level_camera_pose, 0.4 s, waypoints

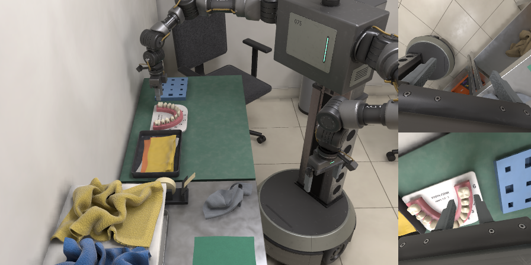R -235 1003 1534, 0 100 0, 13 0 99, 37. L 361 948 894, 0 100 1, -89 0 -45, 108. Base. Camera 1096, -3 63 78, 100 5 0
R441751633500600500513500599037 L590737474500600501411500455108 B500500500

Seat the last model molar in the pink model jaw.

R450742637500600500526500597068
